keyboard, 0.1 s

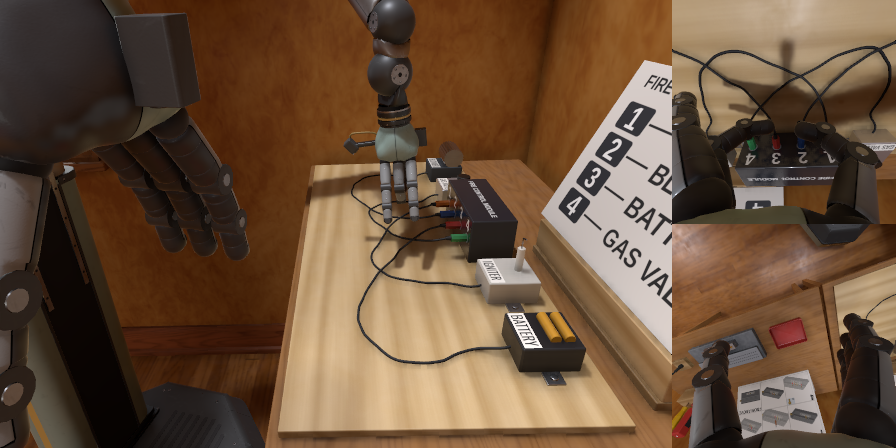R -110 137 188, 0 100 0, 27 0 96, 126, tips 0 -75 145, 23 74 147, 0 74 147, -23 74 147. L 115 361 805, 12 99 -2, 15 0 99, 21, tips 0 20 128, 23 -96 135, 0 -18 130, -23 -97 133. Base. Camera 452, -2 46 89, 100 3 0

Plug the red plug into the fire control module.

L> a22 r6 w6 ring 0 -1 -1
